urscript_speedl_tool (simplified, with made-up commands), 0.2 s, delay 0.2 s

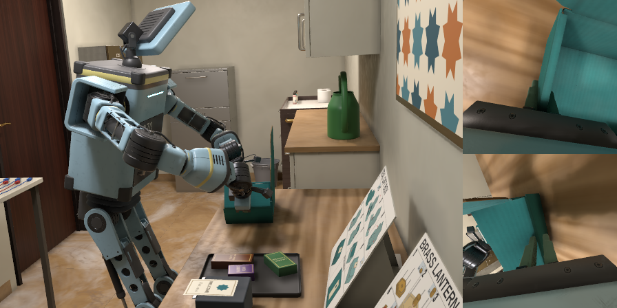R 19 527 1584, 9 69 72, -8 72 -69, 13. L 47 592 1892, 35 93 -3, -12 1 -99, 9. Base. Camera 612, -1 21 98, 100 6 0

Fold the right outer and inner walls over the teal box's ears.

right: speedl(in_tool([0.002, -0.083, 0.050, -0.31, 0.01, 0.01]), a=5)
right: rq_move(116)
left: speedl(in_tool([0.000, 0.000, 0.000, 0.00, 0.00, 0.00]), a=5)
left: rq_move(255)
set_base([0.000, 0.000, 0.00])
